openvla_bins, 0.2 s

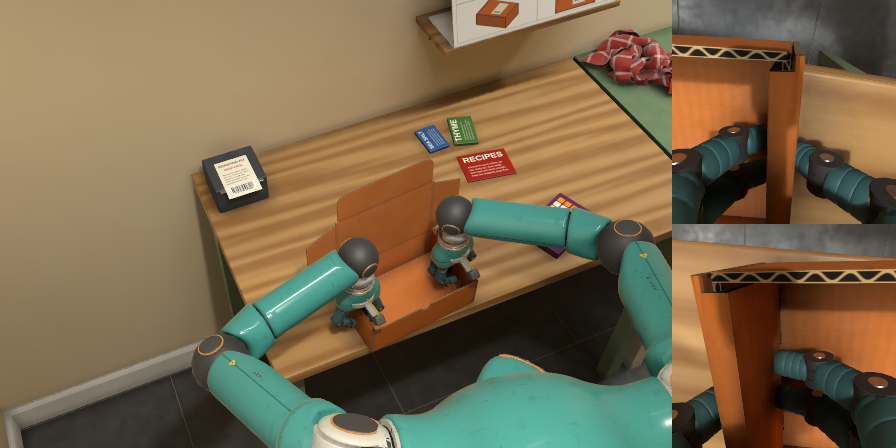R 238 105 1648, 9 52 85, -85 48 -21, 3, tips 0 -20 148, 12 1 142, -12 -1 141. L 41 190 1577, 1 56 83, -87 41 -27, 4, tips 0 11 143, 12 -10 145, -12 -10 144. Base. Camera 1364, -2 -64 -77

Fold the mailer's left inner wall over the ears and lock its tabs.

120 116 137 123 122 136 0 128 128 128 128 128 128 128 128 128 120 116 138 126 124 131 0 128 128 129 128 128 129 128 128 128 128 128 128
